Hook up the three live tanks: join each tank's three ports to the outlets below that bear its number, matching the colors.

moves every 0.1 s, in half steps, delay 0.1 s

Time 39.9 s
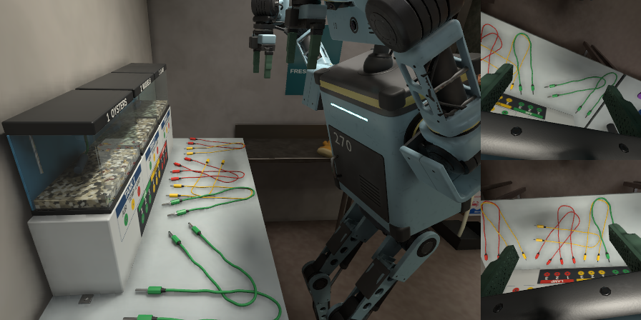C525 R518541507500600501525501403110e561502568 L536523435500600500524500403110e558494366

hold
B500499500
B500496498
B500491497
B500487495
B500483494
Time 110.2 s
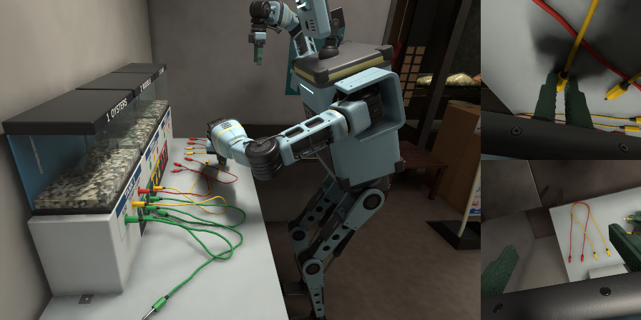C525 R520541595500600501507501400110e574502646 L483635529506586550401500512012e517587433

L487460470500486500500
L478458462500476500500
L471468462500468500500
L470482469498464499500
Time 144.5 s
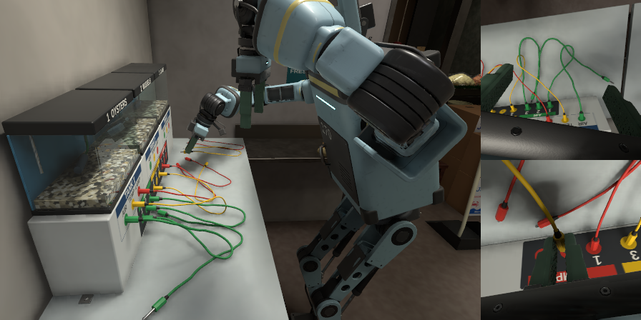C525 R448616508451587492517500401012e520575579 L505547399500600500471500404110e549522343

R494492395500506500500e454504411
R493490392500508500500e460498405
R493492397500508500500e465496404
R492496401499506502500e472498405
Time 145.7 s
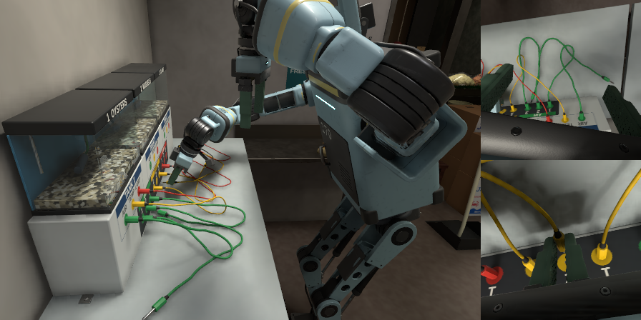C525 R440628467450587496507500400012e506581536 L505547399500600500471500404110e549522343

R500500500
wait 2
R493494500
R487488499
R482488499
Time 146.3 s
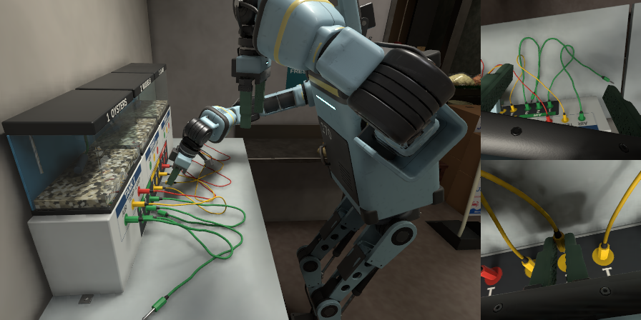C525 R438627467450587496507500400012e506581535 L505547399500600500471500404110e549522342

R482492499
R483496497
R485498498
R484500500
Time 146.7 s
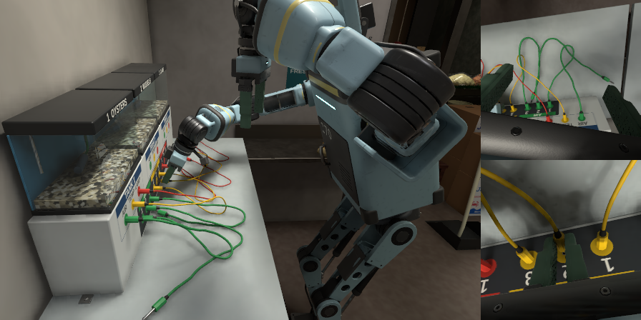C525 R435625467450587497507500400012e506579532 L505547399500600500471500404110e549522343

R482500499
R480500498500500500500
R478502499
R473502498
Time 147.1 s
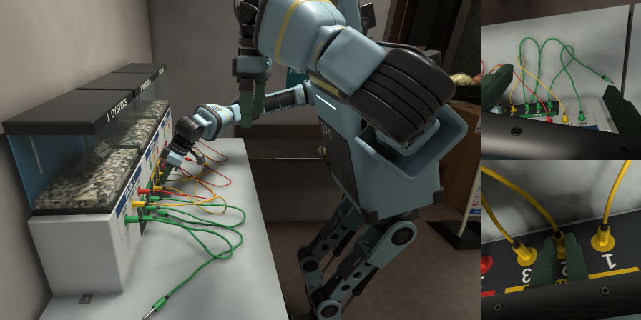C525 R432625467451587497507500400012e506579530 L505547399500600500471500404110e549522343

R470502499
R473502498
R475502499
R488502500e498494508
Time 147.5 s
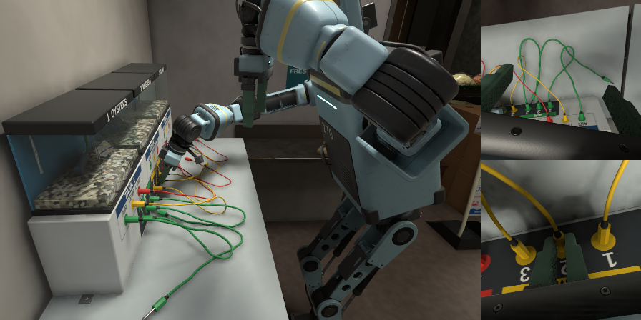C525 R431625467453588497507501400012e506578528 L506547399499600500471500404110e549522343

R500502500e499498518
R503500499
R503500499
hold
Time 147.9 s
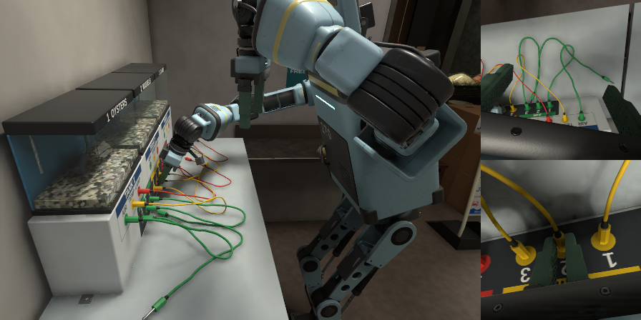C525 R431626467450587497507500400012e505578530 L504547399500600500471500404110e549522342

hold
R500500500500500500515
R500498500
R507484500
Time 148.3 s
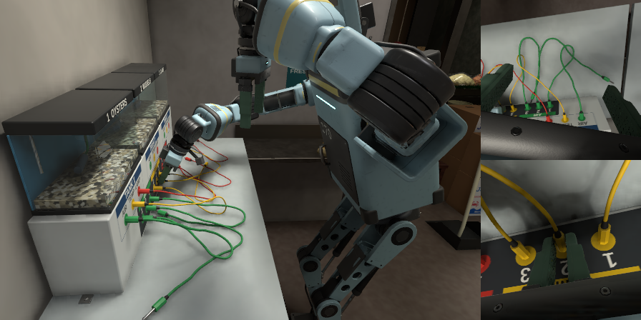C525 R431626467450587497507500400022e505578530 L505547399500600500471500404110e549522342

R514468504500502500500
R525448517500506500500
R535438536500510500500
R530452568500520500500
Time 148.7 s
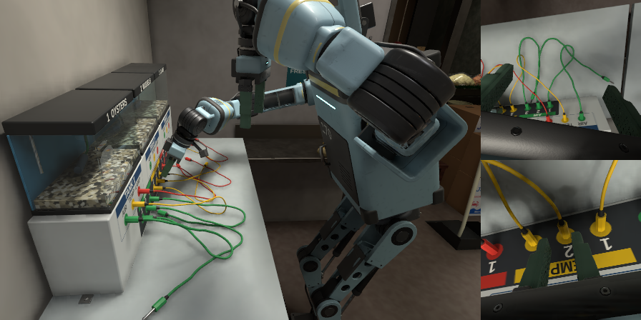C525 R436617469450587498504500400027e505576534 L505547399500600500471500404110e549522342

R524474595501528498500e506492573
R519488608501532498500e512496576
R517492611500534500500e517498574
R518494609500536500500
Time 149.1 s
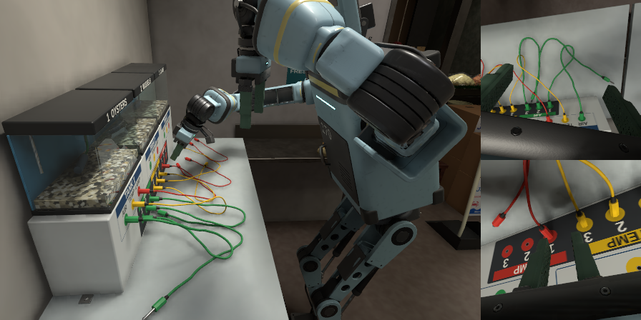C525 R441611489451587508484500401027e506574549 L505547399500600500471500404110e549522342

R519494610501536498500
R518496609503534499500
R517494611502534501500
R519494608500532500500e529492563
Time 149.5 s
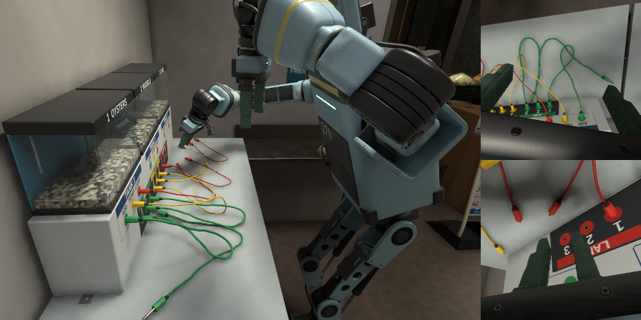C525 R445610514455587521458500409027e512574564 L505547399500600500471500404110e549522342

R519492608500532500500e530488561
R519494610501534498500e533492556
R519494608501534498500e534492550
R517498602502532501500
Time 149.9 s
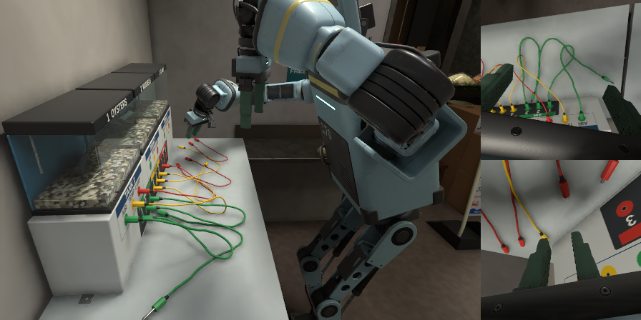C525 R449609538462587532437500423027e519573577 L505547399500600500471500404110e549522343

R512506592502528501500
R503516566500518500500
R497520537500508500500
R495516516
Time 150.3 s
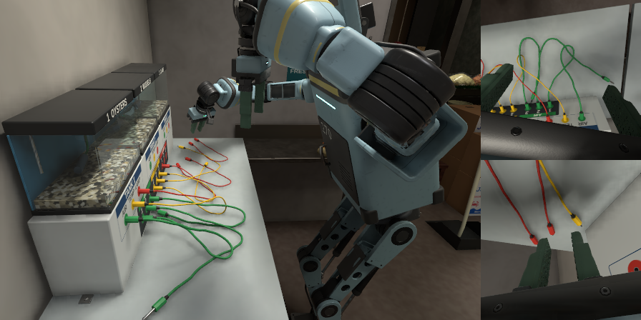C525 R451611555467587538424500435027e525573586 L505547399500600500471500404110e549522342

hold
hold
hold
R495500501500494500500
R489502503500488500500
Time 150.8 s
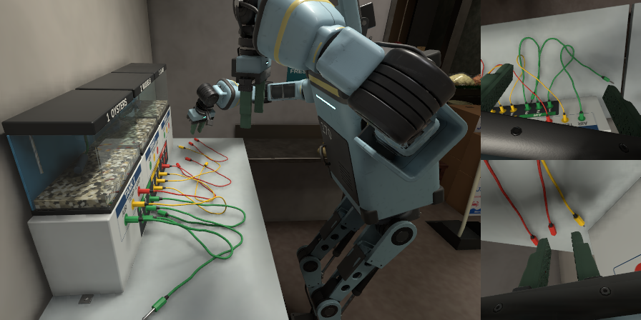C525 R450612556467587538424500435027e526573586 L505547399500600500471500404110e549522342

R482504508500478500500
R477506512500470500497
R473506515500466500500
R471508514498466499500
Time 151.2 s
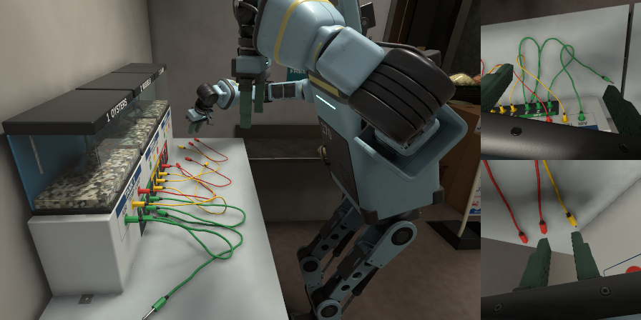C525 R446613558462586533435500424026e527573588 L505547399500600500471500404110e549522342

R471520514498472499500
R471536514500482500500e503504502
R472548516e497510494
R470552515499498502500e493516489
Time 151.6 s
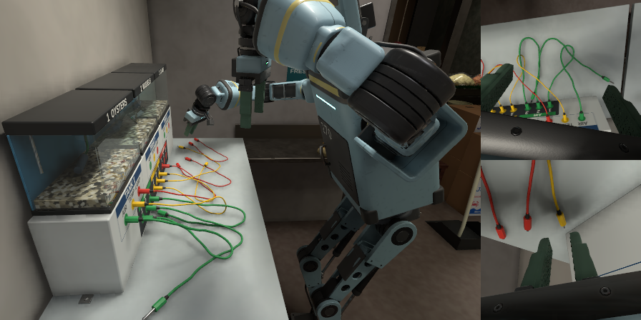C525 R440617561457587524452501412024e529573589 L505547399500600500471500404110e549522342

R473558515
R473554515
R476546514
R482536511500500500497
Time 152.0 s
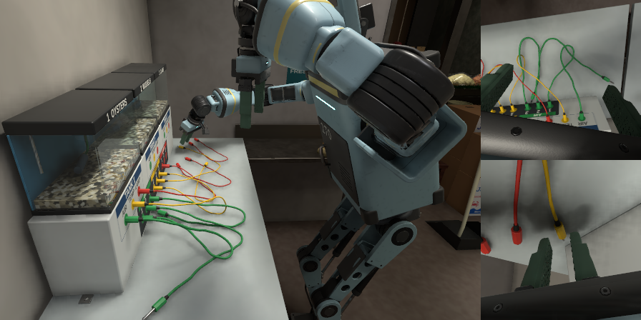C525 R434629564456587523453500412024e527577586 L505547399500600500471500404110e549522343

R490522506
R496512502
R499504502
hold
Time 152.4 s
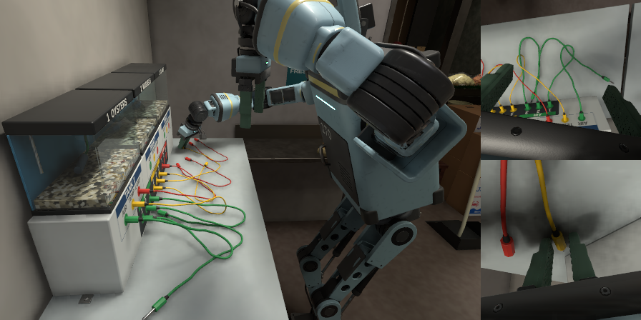C525 R431635566456587523453500412021e526580584 L505547399500600500471500404110e549522343

hold
R500500500500500500480
hold
hold
hold
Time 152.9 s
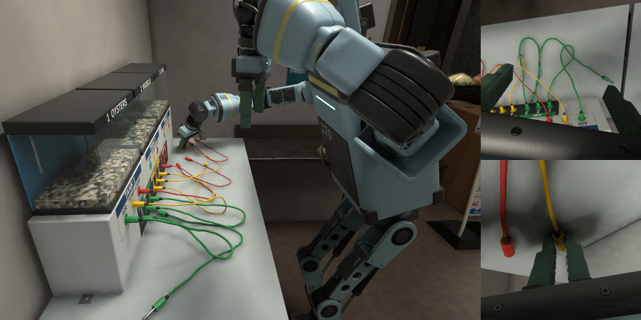C525 R431635566456587523453500412013e526580584 L505547399500600500471500404110e549522343

R501498498
R507486495
R514470487
R520456465500496500500
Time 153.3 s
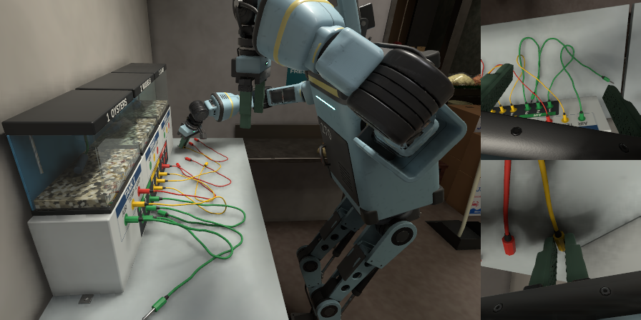C525 R432633565456587524453500412012e526579584 L505547399500600500471500404110e549522343

R521450440500490500500
R516456417500486500500e485484489
R509466401500484500500
R506474397500484500500
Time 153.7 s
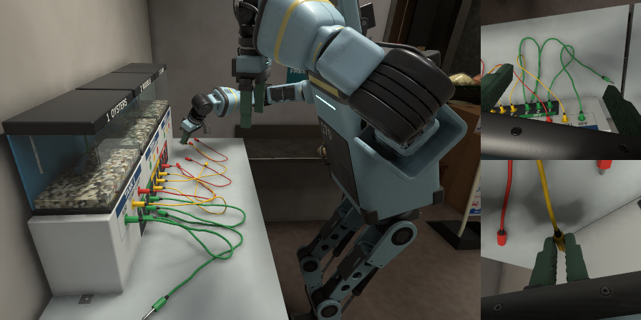C525 R436623550454586520460500408012e525576585 L505547399500600500471500404110e549522343

R506476397501484498500
R504472396500482500500
R505472395498482499500e466492455
R507472396498484499500e468488451
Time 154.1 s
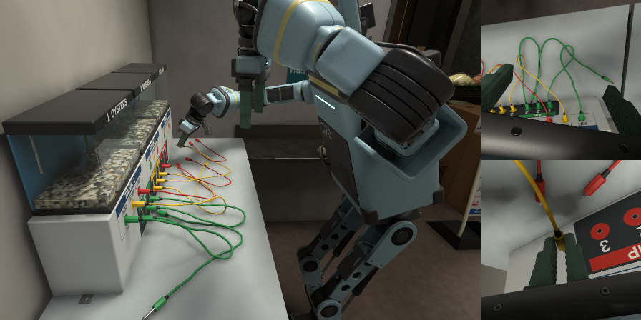C525 R437617528452586514472500404012e519576576 L505547399500600500471500404110e549522343

R506474397500484500500e468492447
R506472397500482500500e468492443
R508478398500482500500e470492439
R506470397500482500500e472488436
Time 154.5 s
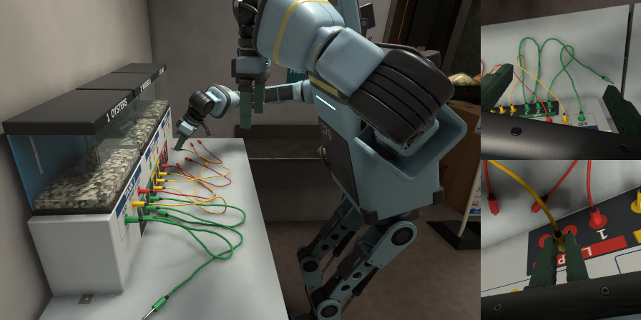C525 R439611505451587508485500401012e512574565 L505547399500600500471500404110e549522343

R507474396498482499500e474488432
R507474396498484499500e475486430
R505474399499484502500e481484429
R505480408499484502500e485488434
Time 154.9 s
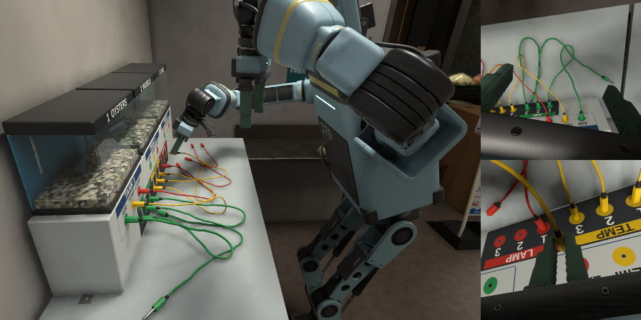C525 R441606482450587501498500400012e506571550 L505547399500600500471500404110e549522343

R500486424500486500500
R495506449
R489512471499496502500
R493512489
